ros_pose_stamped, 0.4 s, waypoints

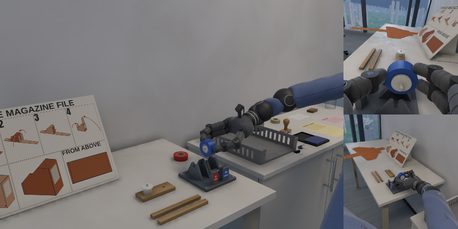R 639 -76 109, 7 96 -27, 100 -5 7, 45, tips 0 -34 176, 15 30 177, -15 36 178. Camera -74 678 513, 74 -61 -28, -64 -77 -1
pose: {position: {x: 0.6387, y: -0.0764, z: 0.1090}, orientation: {x: -0.562, y: -0.565, z: -0.457, w: 0.396}}
gripper: {position: 0.0446}
thumb: {thumb_x: 0.0000, thumb_y: -0.0341, thumb_z: 0.1761}
index: {index_x: 0.0152, index_y: 0.0297, index_z: 0.1772}
middle: {middle_x: -0.0152, middle_y: 0.0364, middle_z: 0.1781}

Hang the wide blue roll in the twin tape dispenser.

pose: {position: {x: 0.6339, y: -0.0789, z: 0.1036}, orientation: {x: -0.536, y: -0.572, z: -0.487, w: 0.386}}
gripper: {position: 0.0298}
thumb: {thumb_x: 0.0000, thumb_y: -0.0197, thumb_z: 0.1720}
index: {index_x: 0.0152, index_y: 0.0219, index_z: 0.1750}
middle: {middle_x: -0.0152, middle_y: 0.0228, middle_z: 0.1751}
